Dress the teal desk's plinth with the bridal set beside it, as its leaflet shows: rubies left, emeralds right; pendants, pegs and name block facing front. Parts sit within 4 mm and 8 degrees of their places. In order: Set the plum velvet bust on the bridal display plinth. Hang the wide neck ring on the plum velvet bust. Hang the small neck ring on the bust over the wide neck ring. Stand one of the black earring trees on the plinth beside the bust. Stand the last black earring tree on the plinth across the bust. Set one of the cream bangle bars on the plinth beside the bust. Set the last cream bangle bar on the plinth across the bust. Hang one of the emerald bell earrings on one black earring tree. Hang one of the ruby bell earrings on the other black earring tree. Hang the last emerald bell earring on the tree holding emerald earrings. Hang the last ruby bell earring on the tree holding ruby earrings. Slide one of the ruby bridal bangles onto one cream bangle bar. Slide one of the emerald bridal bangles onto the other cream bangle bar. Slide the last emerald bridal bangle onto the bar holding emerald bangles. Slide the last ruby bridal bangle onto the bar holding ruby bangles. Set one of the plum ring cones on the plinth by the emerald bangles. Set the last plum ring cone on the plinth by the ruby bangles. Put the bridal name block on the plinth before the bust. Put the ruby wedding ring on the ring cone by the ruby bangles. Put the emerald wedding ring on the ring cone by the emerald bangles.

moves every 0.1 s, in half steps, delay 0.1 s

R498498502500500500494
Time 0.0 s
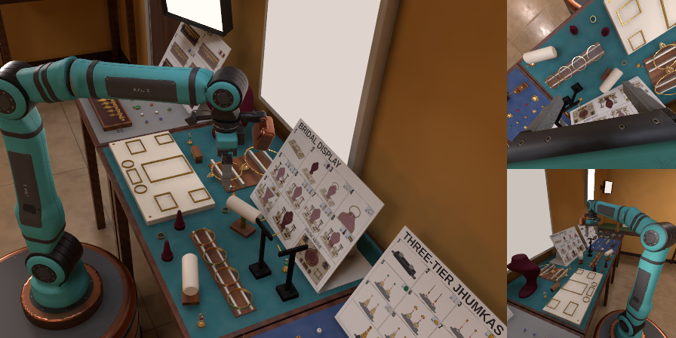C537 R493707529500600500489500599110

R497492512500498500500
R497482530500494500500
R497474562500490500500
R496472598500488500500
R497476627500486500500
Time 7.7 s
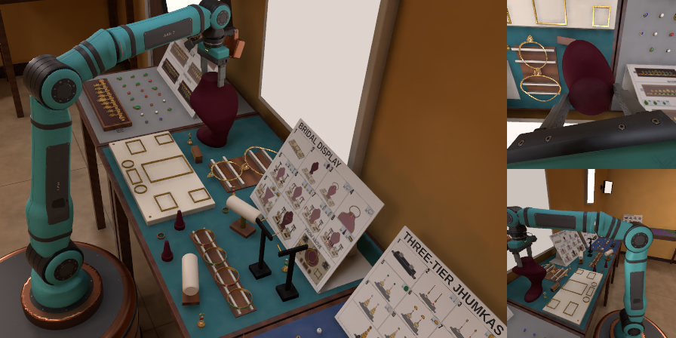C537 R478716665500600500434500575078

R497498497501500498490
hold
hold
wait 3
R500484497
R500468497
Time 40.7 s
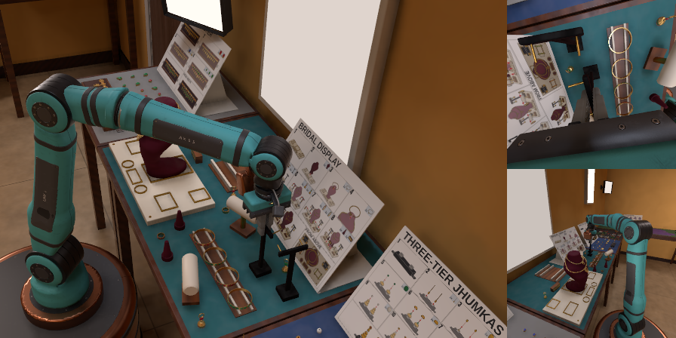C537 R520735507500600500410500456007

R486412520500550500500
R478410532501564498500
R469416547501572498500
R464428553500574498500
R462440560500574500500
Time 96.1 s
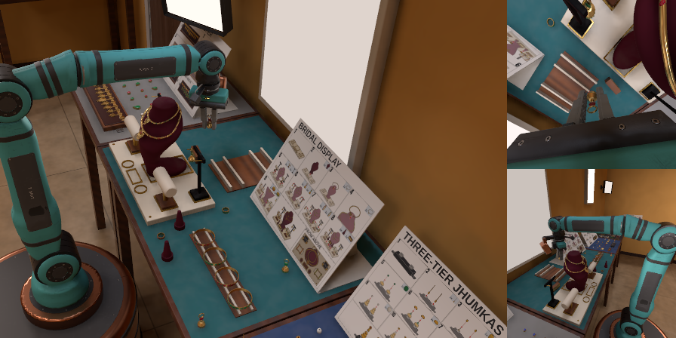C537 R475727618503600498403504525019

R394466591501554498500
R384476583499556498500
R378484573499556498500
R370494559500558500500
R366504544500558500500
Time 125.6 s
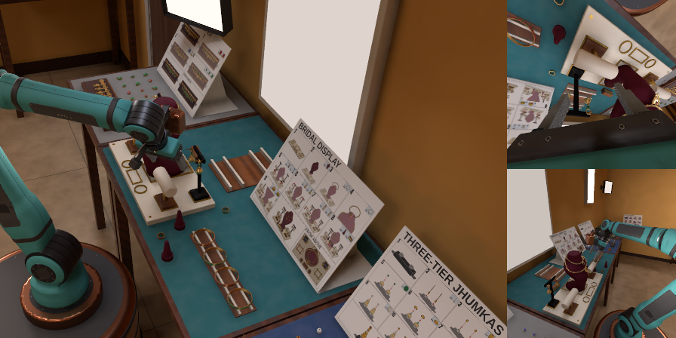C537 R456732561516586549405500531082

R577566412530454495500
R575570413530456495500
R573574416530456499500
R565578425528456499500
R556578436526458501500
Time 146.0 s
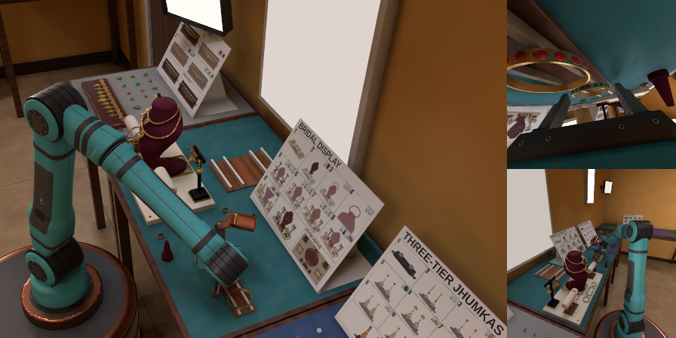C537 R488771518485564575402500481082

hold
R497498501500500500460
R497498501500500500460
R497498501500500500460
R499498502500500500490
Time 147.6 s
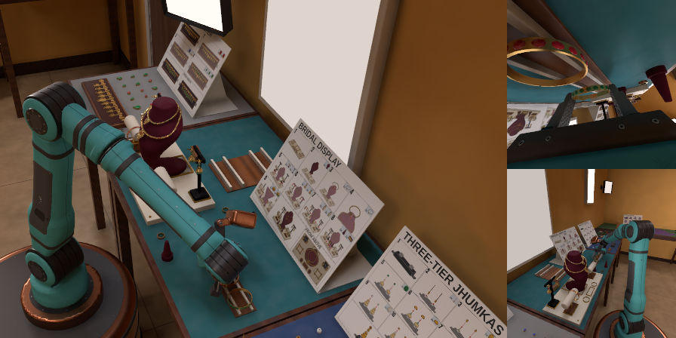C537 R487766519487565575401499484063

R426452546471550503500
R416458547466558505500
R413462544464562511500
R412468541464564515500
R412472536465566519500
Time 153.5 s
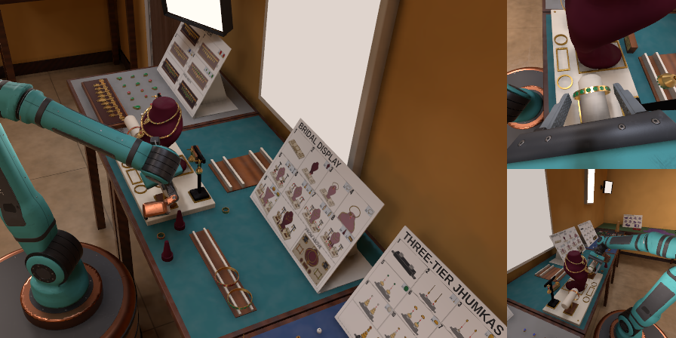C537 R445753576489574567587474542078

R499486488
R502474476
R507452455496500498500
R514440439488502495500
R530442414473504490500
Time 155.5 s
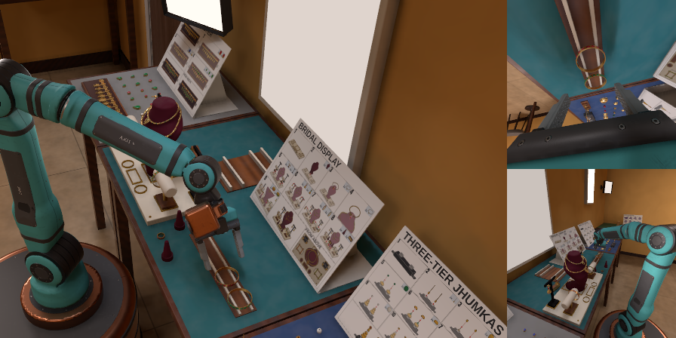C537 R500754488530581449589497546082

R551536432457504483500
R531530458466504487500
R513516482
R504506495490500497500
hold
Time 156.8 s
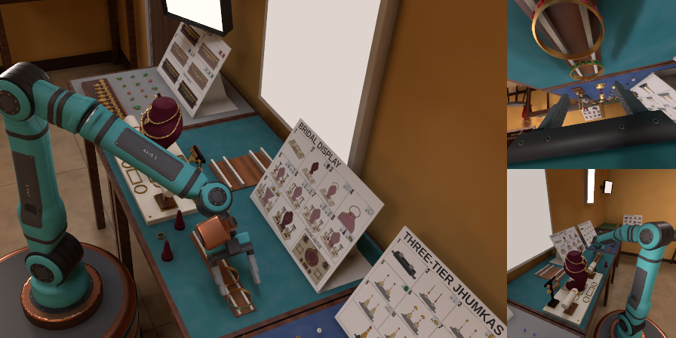C537 R507760479534564432589500545082

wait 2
R500512500
R500528500
R500544500
R497548500
R497540500
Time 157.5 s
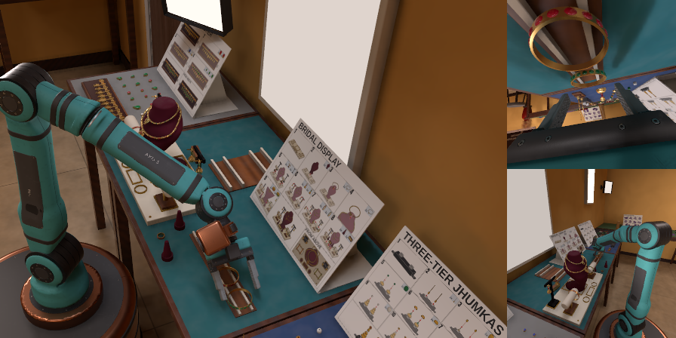C537 R507767478534564431590500545082

R499528502
R499514502
hold
hold
hold
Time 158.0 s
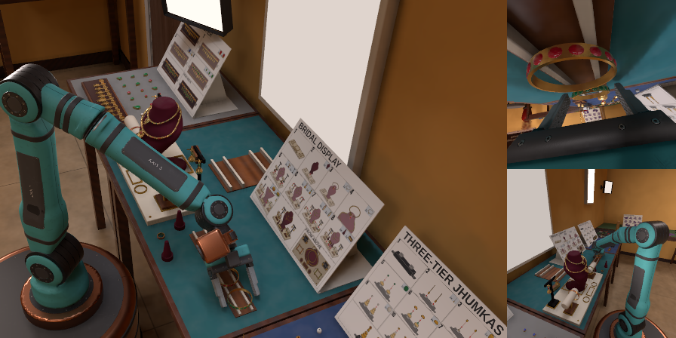C537 R507771478534564432589500545082

R497498500500502500460
R497498500500502500460
R499498502500500500460
R499496502500500500490
R499496502500500500490
R499496502500500500490
hold
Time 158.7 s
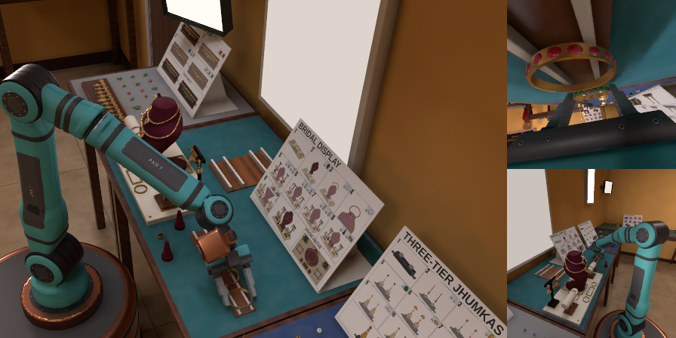C537 R507771478534565431590500544063

R497498500
hold
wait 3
R499484502
R497470503
R495458506506500499500
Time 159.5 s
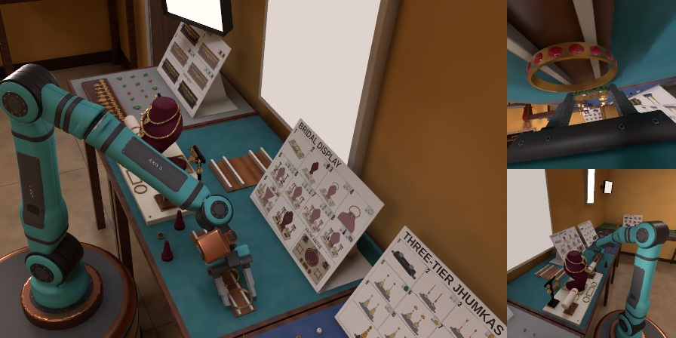C537 R507770478534565431590500544063

R487456516513498503500
R471454538529496508500
R452452567544494513500
R431452597558492519500
R420454614566490521500
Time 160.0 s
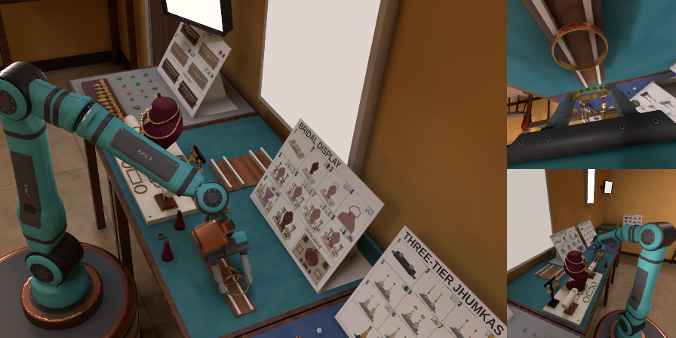C537 R501761486531578445589496546063

R412458626570488522500
R411458630571488523500
R408462632571488523500
R407462633571488526500
R404464633571490526500
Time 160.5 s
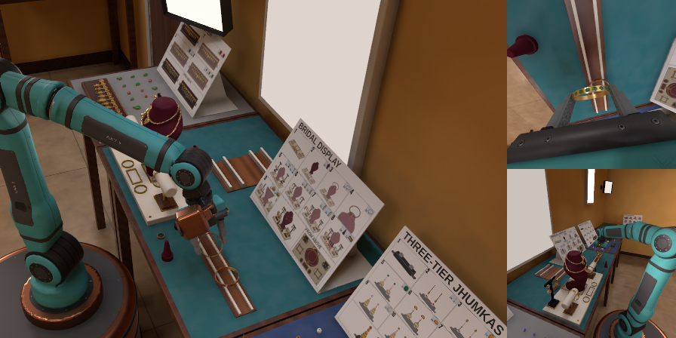C537 R482752513519598493586486549063

R405464633572490526500
R405466634572490525500
R407470630571488525500
R415478621567488524500
R428490604560490523500
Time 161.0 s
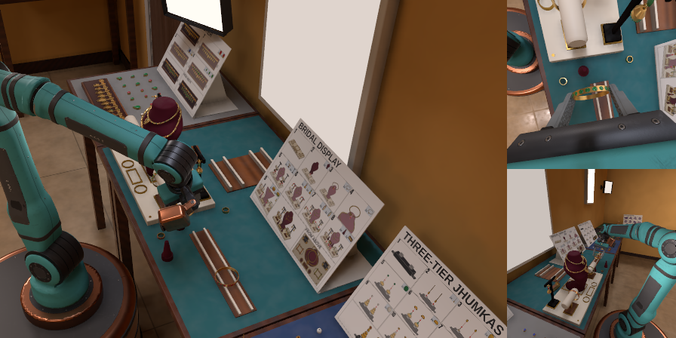C537 R462745542501590545586476546063

R454506573544492518500
R476520542529496514500
R494534521515498508500
R503540510
R504530504
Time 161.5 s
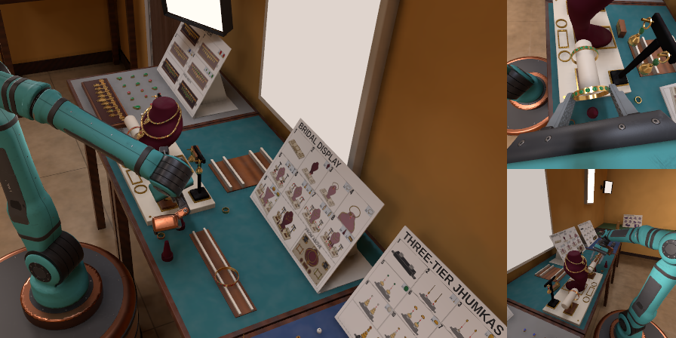C537 R455748555490574567587474543063

hold
hold
hold
R491498515
R484498529
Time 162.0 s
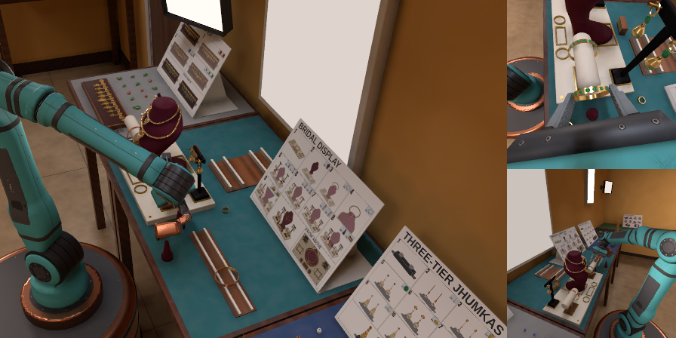C537 R456751555489574567587474543063

R478498539
R478500537
R484506527502502500500
R489510517
R494510506
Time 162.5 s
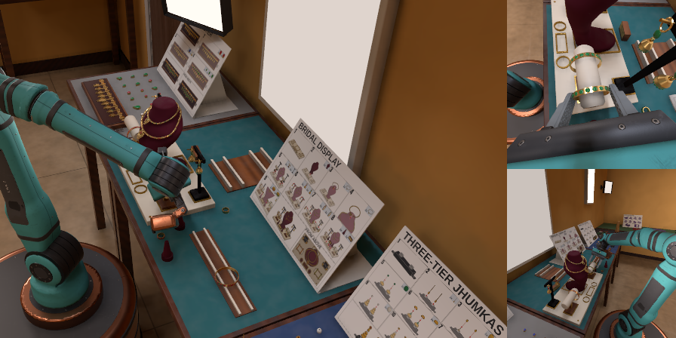C537 R452752562490573567587474542063

hold
hold
hold
R498498500500500500514
hold
hold
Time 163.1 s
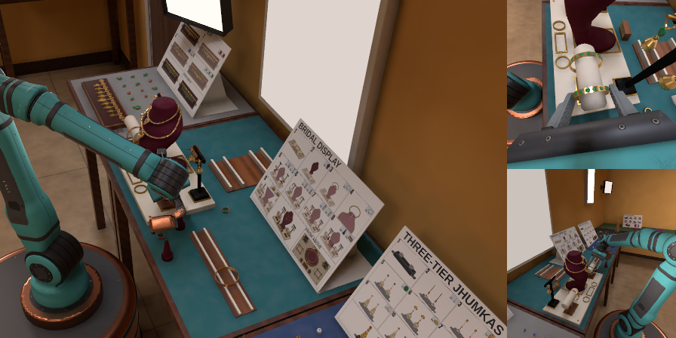C537 R452753563490573567587474542077

hold
hold
hold
R499486488
R502472476
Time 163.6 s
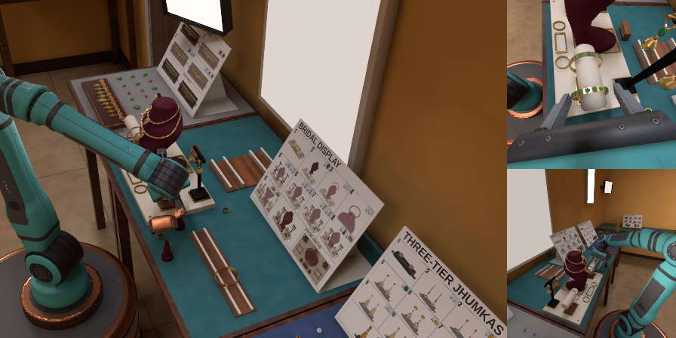C537 R452753562490573567587474542077

R506458464
R507454457496500498500
R513462453486498495500
R520474446471498490500
R538492431455498484500
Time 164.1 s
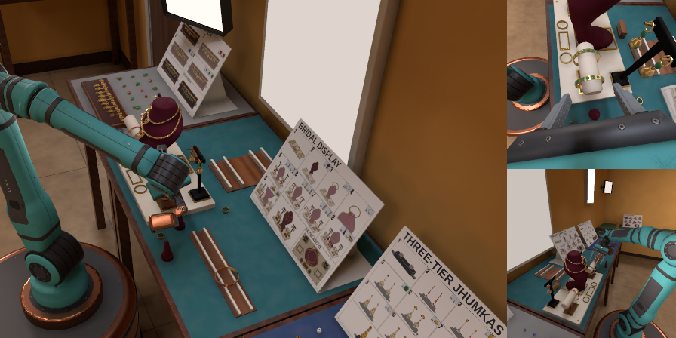C537 R455745553492578562586475544077

R556502412442498477504
R571512398434498472500
R579518393431498469500
R582522390428498467500
R582524393428498465500
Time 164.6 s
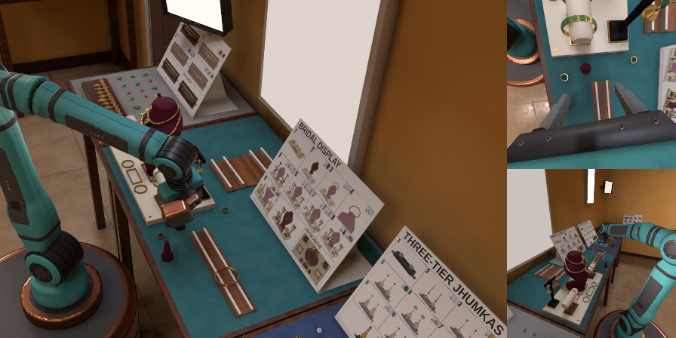C537 R469748531508598519581482556081

R584524393429500464500
R583524397428498463500
R583526398429498463500
R582526400430498461500
R574530414436498462500
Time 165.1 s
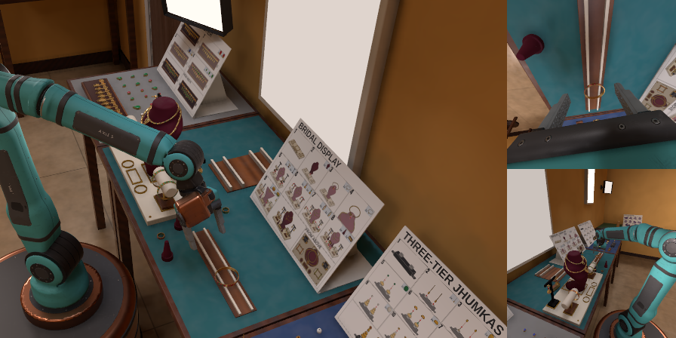C537 R488754508533589468577494563081

R564532426443498464500
R547530449454496471500
R530526469466498477500
R515516487478498486500
R505508497
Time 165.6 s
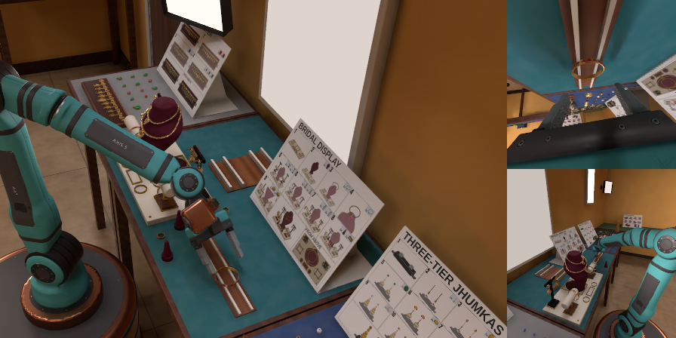C537 R498760497550566443576500566081

hold
hold
R498514501
R500528500
R500544500
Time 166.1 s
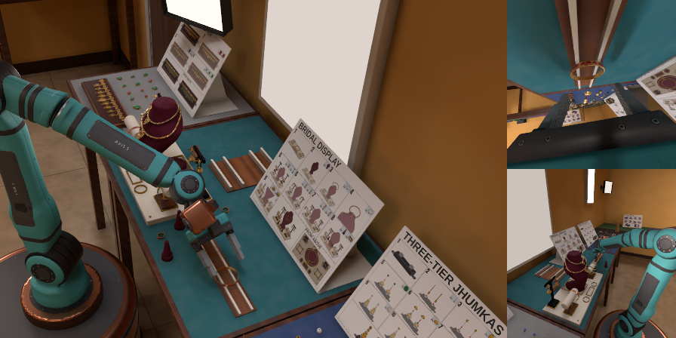C537 R498762497550564442575500566081

R500548500
R498540501
R498530501
R498516501
hold
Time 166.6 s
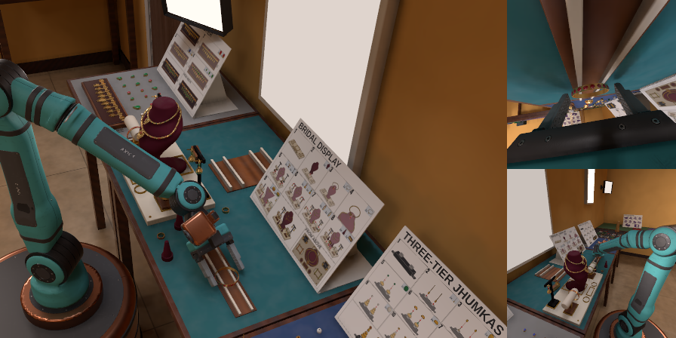C537 R499771497550564442575500566081

hold
hold
R497496500500500500460
R497496500500500500460
R497498500500500500460
R498498501500500500490
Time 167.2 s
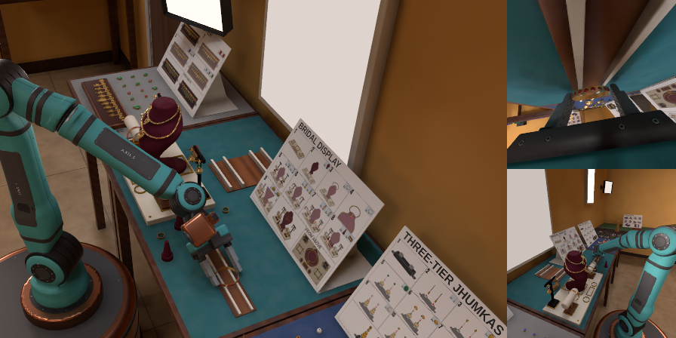C537 R498771497550564442575500566063

R500498500500500500490
R500498500500500500490
hold
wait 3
R498482501
R496466505
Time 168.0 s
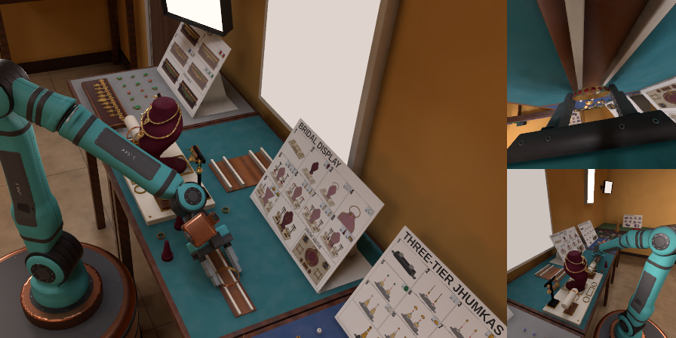C537 R499771497550564442575500566063

R490440520503494500500
R482424540504488505500
R466420566508474511500
R453424583512462518500
R436434597515452524500
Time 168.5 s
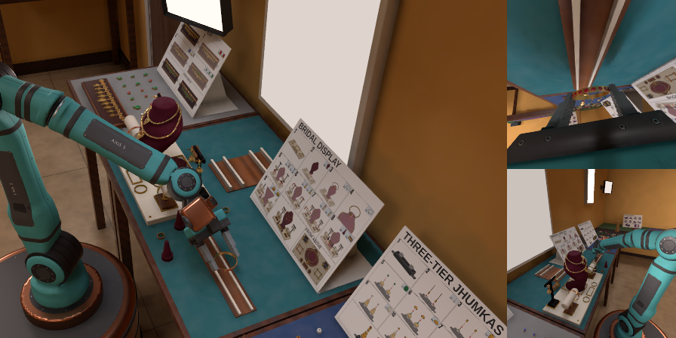C537 R495758504552568449569502573063

R424438606514448526500
R413442614511444530500
R406446617510442533500
R403450617507442535500
R401454615506442535500
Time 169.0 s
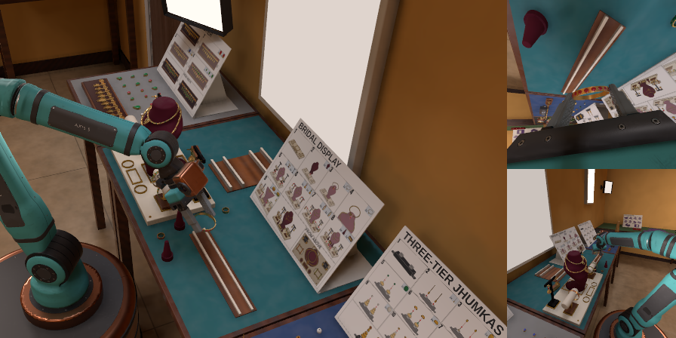C537 R478745528551583476534506594063

R398456615501442536500
R394458614498440536500
R393460612495440536500
R395462611492440535500
R398464604488444534500
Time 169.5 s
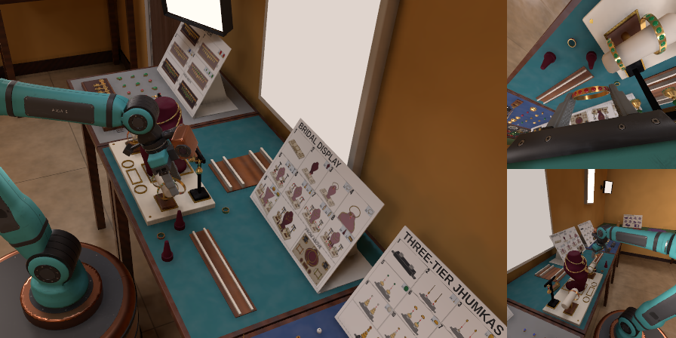C537 R455736553534594493488511599063

R403468598488446532500
R411470591486450529500
R417474584486454524500
R422476580484456523500
R426476577483458520500
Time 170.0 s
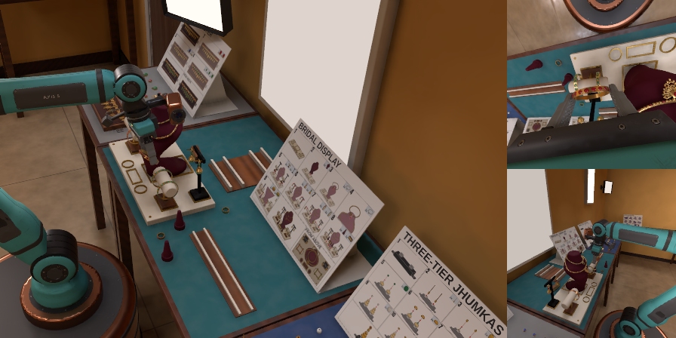C537 R435729574516598492448516584063

R431478575482460519500
R434480573482462516500
R540482587507462523500
R438484572479462512500
R439484572479462511500
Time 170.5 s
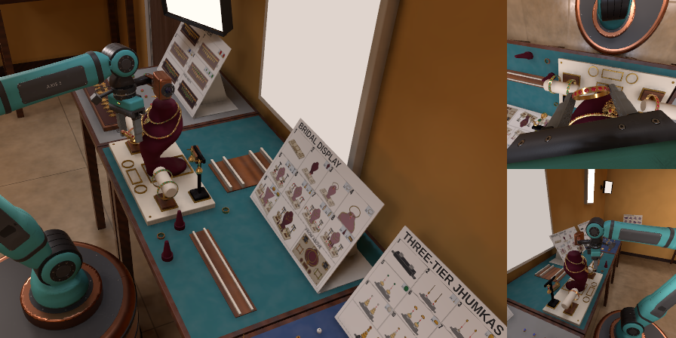C537 R420724590509598481423518561063

R439486572478464510500
R442486574478462509500
R442488576477462508500
R442490580477462507500
R442492587476460503500
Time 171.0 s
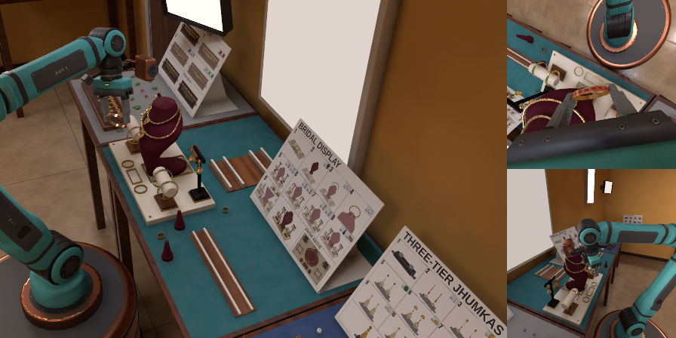C537 R407721606511594468408522532063

R443494591474458503500
R445502605470452499500
R448512618468448497500
R461530629466444493500
R481550631467442492500
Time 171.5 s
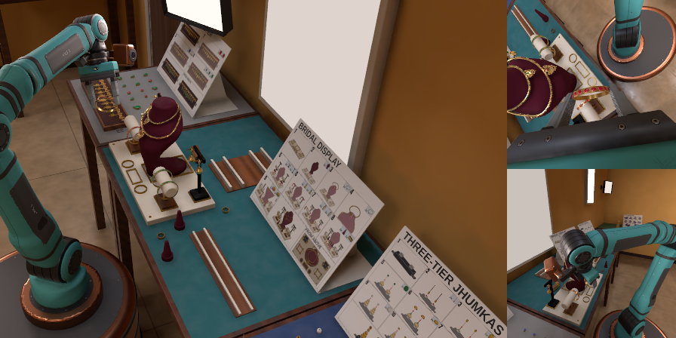C537 R395721628525585454403525493063

R511574615470448489500
R540592597476458488500
R561602568486474492500
R570604544
R557590525
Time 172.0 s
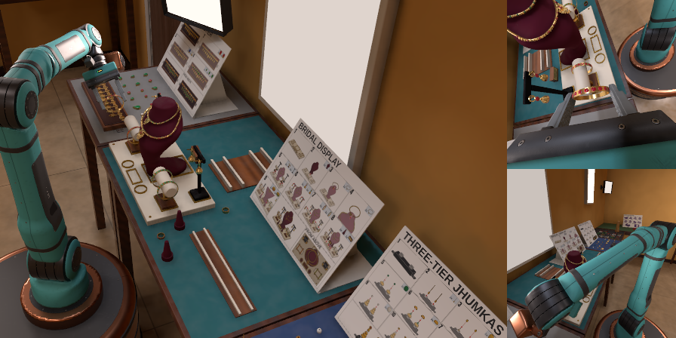C537 R401739650546574450413525458063

R538572514
R517544507
hold
hold
hold
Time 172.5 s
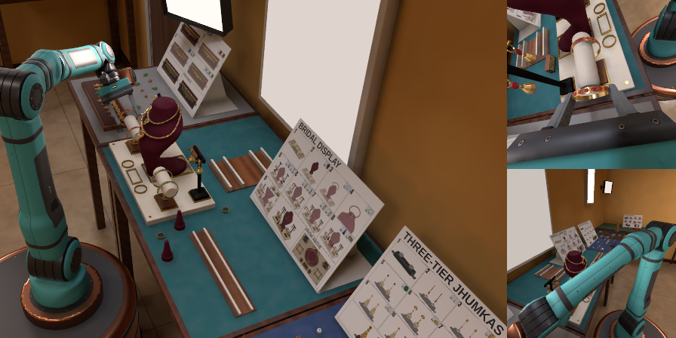C537 R408751653546574451413526457063

R499498497
hold
hold
R500498496
hold
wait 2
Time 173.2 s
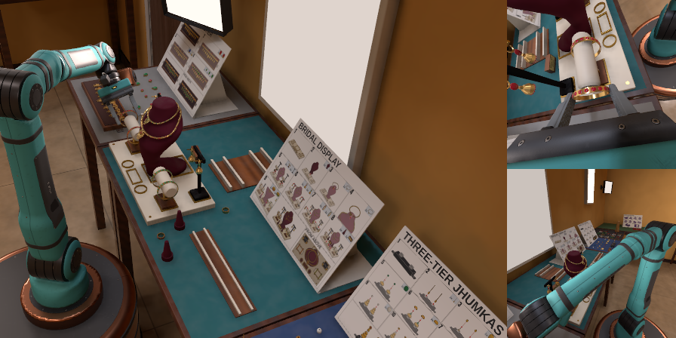C537 R408752652546574451413526457063

R505498482
R513496468
R517496457
R516496459
R512504470
R508510482
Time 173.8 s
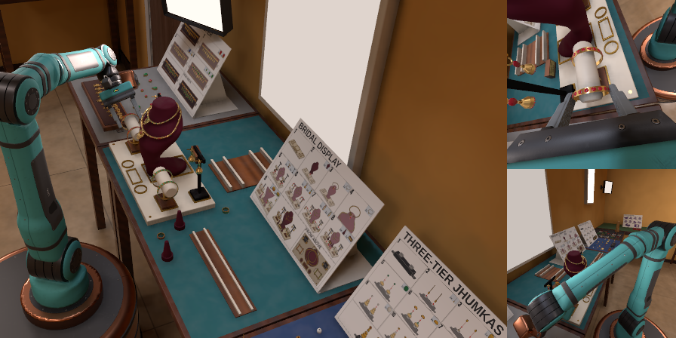C537 R411751646546574451413526457063

R503510490
hold
hold
hold
R498498499500500500515
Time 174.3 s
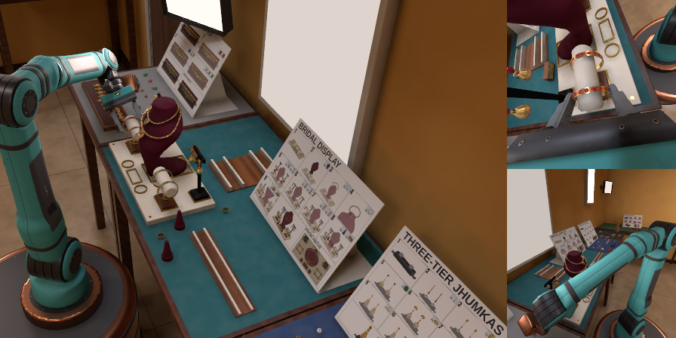C537 R412753644546574451413526457063

hold
hold
hold
hold
hold
R490484506
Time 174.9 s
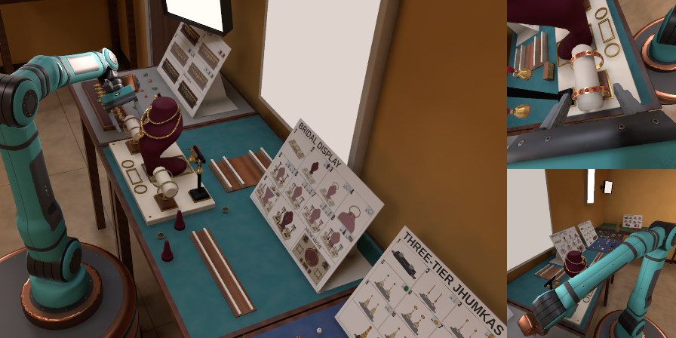C537 R412753644546574451413526457078

R482470515
R474456522
R473454519501502498500
R478456502504514500500
R489460478510528503500
